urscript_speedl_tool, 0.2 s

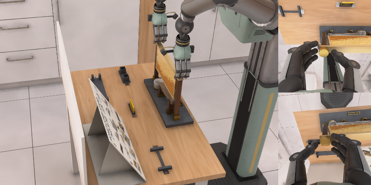R 126 975 1820, 0 100 0, 26 0 -97, 36, tips 0 -27 145, 23 26 147, 0 26 147, -23 26 146. L 211 975 1503, 0 100 1, -19 0 98, 36, tips 0 27 144, 23 -26 146, 0 -26 146, -23 -26 146. Base. Camera 1266, 2 59 81, 100 -3 0

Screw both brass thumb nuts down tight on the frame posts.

speedl(in_tool([-0.001, 0.014, 0.000, 0.00, 0.01, -2.19]), a=5) # right
rq_move(183) # right
set_thumb([0.000, 0.000, 0.000]) # right
set_index([0.000, 0.000, 0.000]) # right
set_middle([0.000, 0.000, 0.000]) # right
set_ring([0.000, 0.000, 0.000]) # right
speedl(in_tool([0.002, -0.015, 0.003, -0.01, 0.00, -2.18]), a=5) # left
rq_move(182) # left
set_thumb([0.000, 0.000, 0.000]) # left
set_index([0.000, 0.000, 0.000]) # left
set_middle([0.000, 0.000, 0.000]) # left
set_ring([0.000, 0.000, 0.000]) # left
set_base([0.000, 0.000, 0.00])
